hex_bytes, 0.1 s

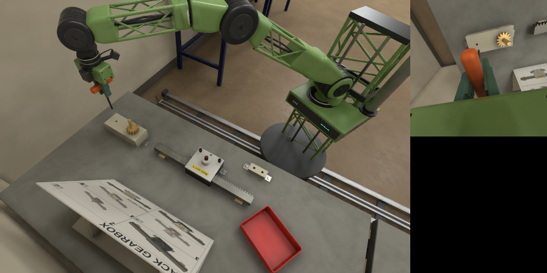R -337 566 592, 1 100 0, 87 0 -49, 17. Base. Camera 763, 3 81 59, 100 -4 0

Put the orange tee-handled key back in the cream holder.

7F37E987D7F6804811FFF800800800
